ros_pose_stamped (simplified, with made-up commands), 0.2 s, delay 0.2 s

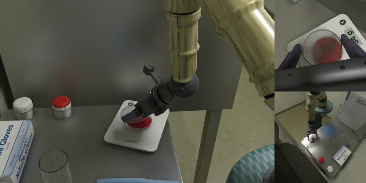R 332 -424 72, 55 -43 -72, -62 -78 -1, 93. Camera 376 285 647, -6 -81 -58, -100 7 0
pose: {position: {x: 0.3322, y: -0.4242, z: 0.0724}, orientation: {x: 0.874, y: -0.307, z: 0.356, w: 0.120}}
gripper: {position: 0.0929}

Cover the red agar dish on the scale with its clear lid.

pose: {position: {x: 0.3224, y: -0.4263, z: 0.0597}, orientation: {x: 0.874, y: -0.310, z: 0.355, w: 0.120}}
gripper: {position: 0.0902}
